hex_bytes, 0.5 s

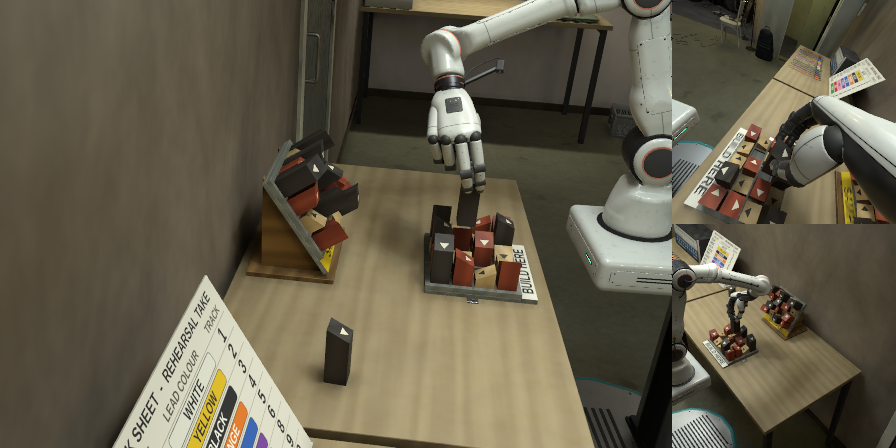R 326 595 1477, 25 97 -3, -11 0 -99, 33, tips 21 39 176, 34 94 178, 9 94 178, -14 61 79, -31 60 72. Base. Camera 814, 3 44 90, 100 -6 0

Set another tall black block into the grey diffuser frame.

7167F7BA98048157FDDC7800800800800800800800800800800800800800800800800800800
